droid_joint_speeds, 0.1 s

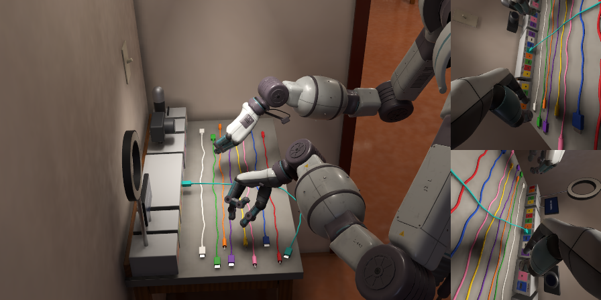R joints 19 24 -21 108 33 -54 -64, 677 -132 95, 67 -18 -73, 25 97 0, 7, tips 21 38 153, 23 77 155, 9 54 93. L joints 35 47 -63 124 -10 -81 32, 553 203 99, 33 55 -77, -90 44 -7, 8, tips 21 -38 153, 23 -78 155, 9 -54 93. Torso joints 563. Base. Camera 327 1274 1084, 19 -80 -57, -98 -21 -4

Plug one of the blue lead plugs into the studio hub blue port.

[-0.14, -0.06, 0.28, 0.15, -0.43, -0.30, 0.56, 0.94, 0.000, 0.000, 0.000, 0.000, 0.000, 0.000, 0.000, 0.000, 0.000, 0.00, 0.00, 0.00, 0.01, 0.00, -0.01, 0.00, 0.93, 0.000, 0.000, 0.000, 0.000, 0.000, 0.000, 0.000, 0.000, 0.000, 0.000, 0.000, 0.000, 0.00]
